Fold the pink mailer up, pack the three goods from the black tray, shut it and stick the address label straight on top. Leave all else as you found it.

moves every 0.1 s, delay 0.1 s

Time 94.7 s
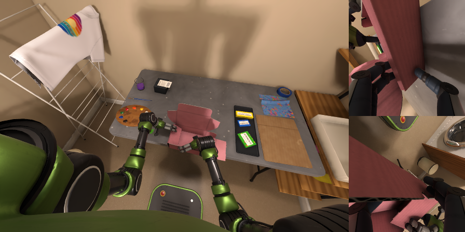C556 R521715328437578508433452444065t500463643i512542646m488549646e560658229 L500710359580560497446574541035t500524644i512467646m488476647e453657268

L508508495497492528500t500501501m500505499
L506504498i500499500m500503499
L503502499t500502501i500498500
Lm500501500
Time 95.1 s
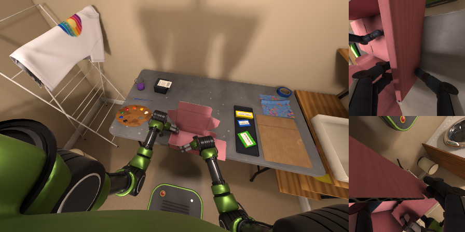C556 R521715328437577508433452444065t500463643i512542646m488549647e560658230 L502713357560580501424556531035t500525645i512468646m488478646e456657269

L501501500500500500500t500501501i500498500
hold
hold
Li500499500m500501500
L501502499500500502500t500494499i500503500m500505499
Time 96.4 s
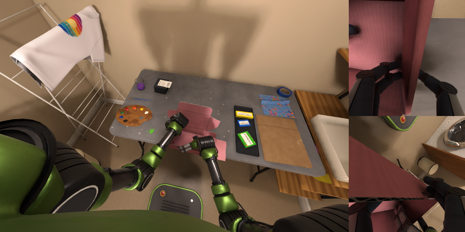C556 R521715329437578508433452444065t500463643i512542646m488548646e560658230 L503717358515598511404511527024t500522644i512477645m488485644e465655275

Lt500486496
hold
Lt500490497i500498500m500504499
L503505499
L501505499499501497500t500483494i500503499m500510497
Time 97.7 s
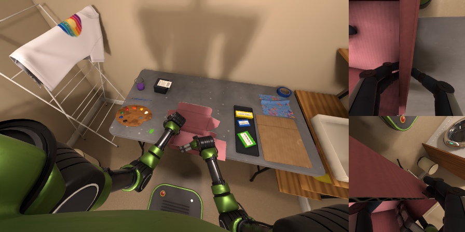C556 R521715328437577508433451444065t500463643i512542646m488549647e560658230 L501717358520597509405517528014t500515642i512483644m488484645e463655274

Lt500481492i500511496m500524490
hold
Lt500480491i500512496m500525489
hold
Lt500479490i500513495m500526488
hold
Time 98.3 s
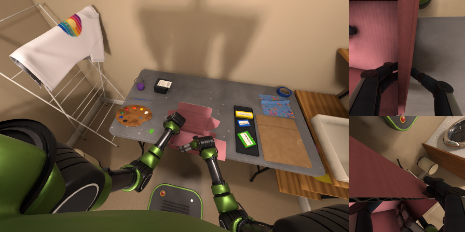C556 R521715328437577508433451444065t500463643i512542646m488549647e560658230 L501717358520597509405517528012t500514642i512484644m488485646e463655274

Lt500478489i500513494m500527487
L500502500499500499500
L500501500498500496500t500476488i500514494m500528486
L499500500498501494500
L499499500498501492500
L499499500498501492500
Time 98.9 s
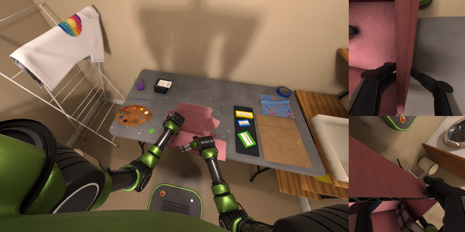C556 R521715328437577508433451444065t500463643i512542646m488549647e560658230 L501717358523597508406520528012t500513642i512484644m488486646e462655274

L499499500498500493500
Lt500478489i500515493m500529485
hold
hold
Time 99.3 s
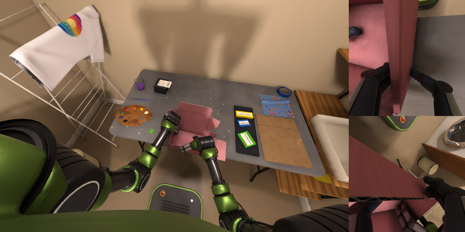C556 R521715328437577508433451444065t500463643i512542646m488549647e560658229 L501717358531595506408528528011t500512642i512484644m488485646e461656273

L500499500500500499500
Lt500479490i500516493m500530484
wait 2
R495506494t500491502
R493500496495500502500t500492502m500494500
R488495498495497504500t500494502i500499500m500494500
R484493502496492507500m500495500
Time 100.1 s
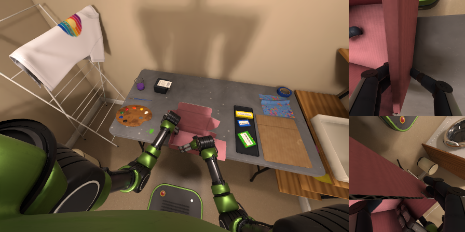C556 R520714328437578507433451444067t500461644i512542646m488547647e560658230 L501717358531595506408528528011t500513642i512484644m488485646e461656273

R476493507497485511500m500496500
R471495511498478514500 L500499498t500479491i500516492m500531483
R468499512498474516500m500499500 Lt500482492i500515493m500529484
R468502512498474516500 Lt500487496i500510495m500525487
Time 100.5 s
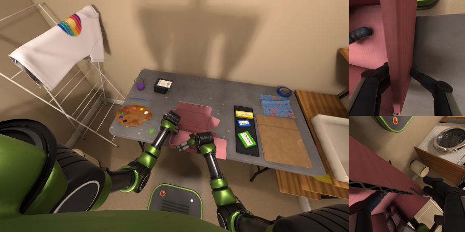C556 R513712329430571494447443437068t500457645i512542646m488542647e559658236 L501717357531595506408528528011t500513642i512484645m488486646e461656272

R473504510499478514500 Lt500488496i500509495m500524488
R478504507500484511500 Lt500485494i500512494m500526486
R483504503500490506500t500499500 Lt500485494i500511495m500525487
R486503501 Lt500488496i500509496m500524488
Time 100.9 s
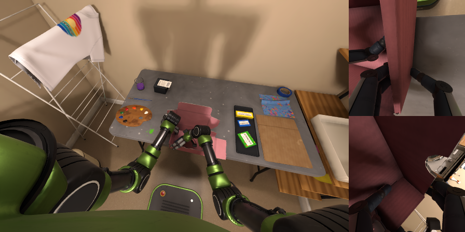C556 R503712332423558473476435428066t500459645i512542646m488542647e556656250 L501717357531595506408528528012t500513643i512483644m488486646e461656272

R488502500t500496501 Lt500486495i500510496m500525487
R490502500 Lt500483493i500510496m500527485
R492502500t500494501 Lt500479490i500512495m500530483
Lt500477489m500531482
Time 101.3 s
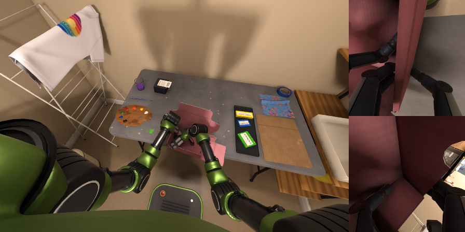C556 R500713333423557470480435427064t500461645i512542646m488542647e555655253 L501717357531595506408528529011t500514643i512486643m488486646e461656272

Rt500492501
hold
Rt500491501
Rt500490500
Rt500489500
R497502499500500501500
Rt500488500
Rt500488500
R498502499500499501500t500484500i500503500m500503500 L500500499499498499500
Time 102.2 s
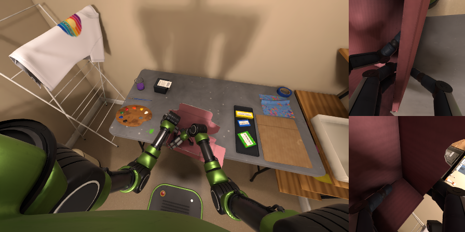C556 R499713333423557471480435427064t500460645i512542646m488542647e555655253 L501717358531595506408528529010t500514643i512487643m488486646e461656272

R498501498500497501500t500483500 L499500499499495499500t500478490i500509496m500531481
R498502498500495500500t500482500 L497500499499492499500
R499503498500493500500t500482499i500501500m500501500 L496500499500490499500
R499504499500492500500t500482499 L495500499500490499500
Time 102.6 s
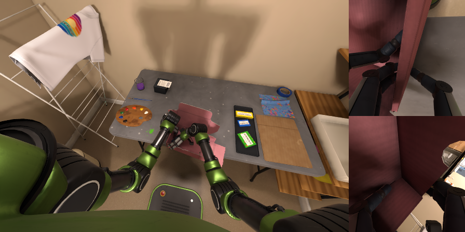C556 R499712333424557468483435426069t500458646i512544646m488544647e555655254 L500717358531595507407528525010t500514643i512488643m488486646e461656272

R500505499499492500500t500482499 L495500498500490499500
R500507498499494500500t500481499 L496500498499492499500
R500510498
R500512497t500480499
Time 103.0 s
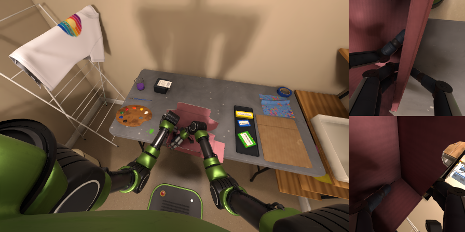C556 R499712333427557462489435424069t500458645i512544646m488544647e554654257 L498717358530595510405528516010t500514643i512488643m488486646e460656272

R500513497t500478498 Lm500532480
R499513496t500476498 L501500498500499499500
R499512495t500474498
Rt500472498
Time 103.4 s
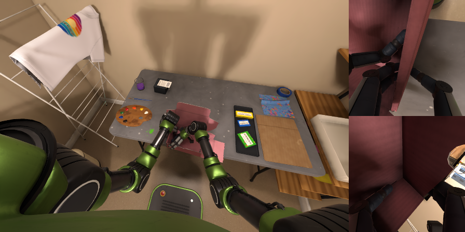C556 R499713334427557463490436423065t500462645i512544646m488544647e554654258 L498717358530595510405528516010t500514643i512488643m488486646e460656272

Rt500470498 L500500498499499499500
Rt500469498 Li500508497m500532479
Rt500468497
Rt500466497
Rt500465496
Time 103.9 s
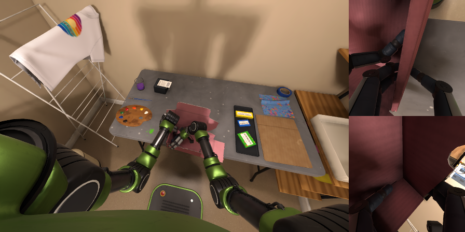C556 R499713334427557463490437423066t500461645i512544646m488544647e554654258 L498717358530595510406528517010t500514643i512488643m488486646e460656273

hold
Rt500464495
Rt500464495
Rt500463495
hold
Rt500462494 Lt500479490i500507497m500533478
Lt500481492m500531481
L500500499500505501500t500491497i500503499m500515493
L499500500500514502500t500501500i500499500m500499500
L498499501500516503500t500502500i500498500m500498500
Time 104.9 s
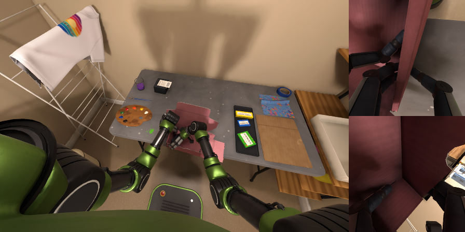C556 R499713334427557463490437423067t500460645i512544646m488544647e554654259 L498717359530595509406527520011t500514643i512487643m488486646e460656273

L497498501500511503500t500503500i500498500m500497500
L497489501501505501500t500503500i500497500m500496500
L497478501502501497500t500510501i500489501m500488500
L496466501502501490500t500515501i500481501m500484500
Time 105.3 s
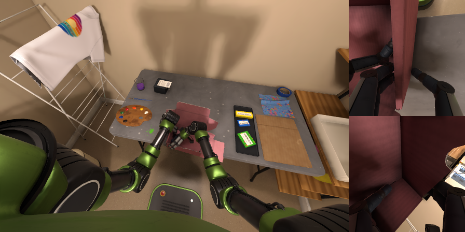C556 R499713334426557463490437423068t500459645i512544646m488544647e554654259 L498715359528596506409525532019t500518644i512483644m488482646e460656273

L496460501502503483500t500513501i500485502
L496467504501509477500t500509501i500492501
L497482508500515473500i500498501
L498496512499520471500
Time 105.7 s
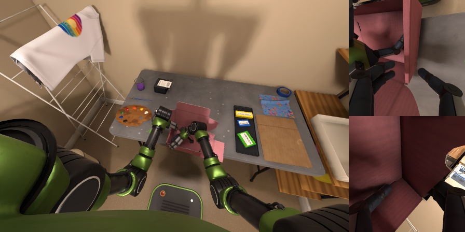C556 R499713335426557463490437423068t500459645i512544646m488544647e554654259 L497703360547588506417541538048t500533645i512467646m488468646e457657270

L498503514499523470500
L499505516499524469500
L499506518500523469500
L499507519500523469500
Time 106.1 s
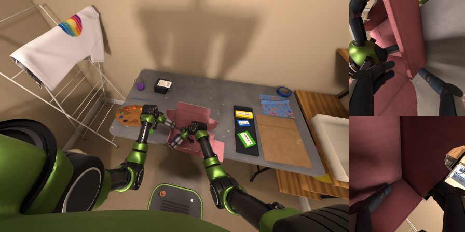C556 R499713334426557463490437423068t500459645i512544646m488544647e554654259 L498702363571570491444564553050t500534645i512467646m488467646e454656274

L499508519501522469500
L499506515501517476500
hold
hold
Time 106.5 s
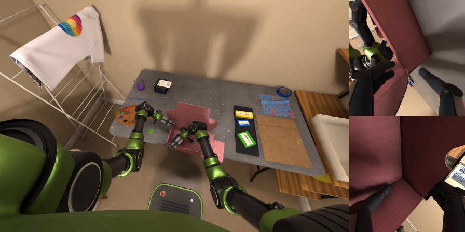C556 R499713334426557463490437423068t500459645i512544646m488544647e554654258 L498704368586540469487577563050t500534645i512467646m488467646e452651289

hold
hold
L500501500500500500500
L499501501
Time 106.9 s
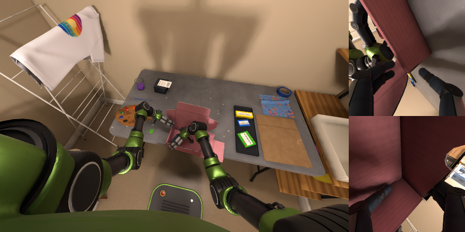C556 R499713334426557463490437423068t500459645i512544646m488544647e554654259 L498704369587539468489577563050t500534645i512467646m488467646e451650292

hold
hold
hold
L504502502500508491500
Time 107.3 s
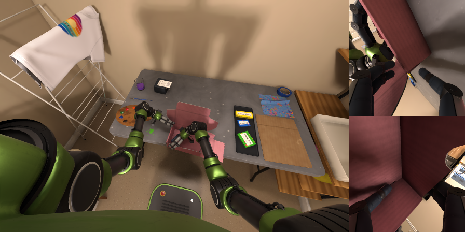C556 R499713334426557463490437423068t500459645i512544646m488544647e554654259 L498704369587538468490577564050t500534645i512467646m488467646e451650292

L508504503501516483500
L509504502501522482500
L508504500501524489500
L505502495500519496500
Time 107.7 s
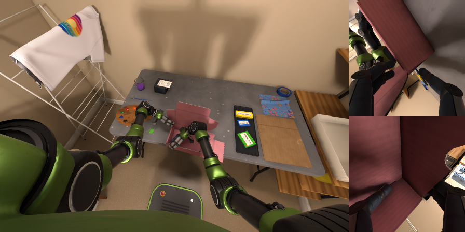C556 R499713334426557463490437423068t500459645i512544646m488544647e554654259 L500705369586526456510576564050t500534645i512467646m488467646e451645303

L501502491
L498502489501505500500
L497502491504502499500
L497502492507501497500
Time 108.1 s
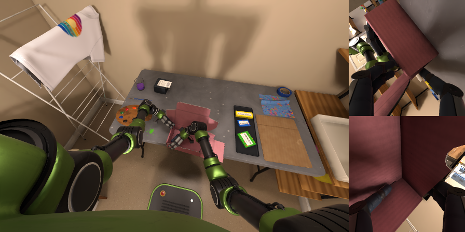C556 R499713334426557463490437423068t500459645i512544646m488544647e554654258 L500705366578524442523575562050t500534645i512467646m488467646e452639312

L497504492511500496500
L497505492513500495500
L498506493513500495500t500499500
L498505494509500496500t500493499i500505499m500505499
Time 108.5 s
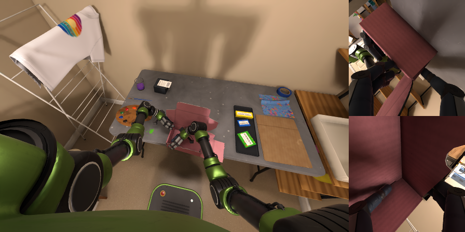C556 R499713334426557463490437423068t500459645i512544646m488544647e554654258 L500705365579528445527564572054t500537645i512466646m488467646e451643305

L499506495505500498500t500486497i500511498m500510498
L499506495t500491499i500509500m500506500
Lt500494499i500506500m500500501
Lm500497501
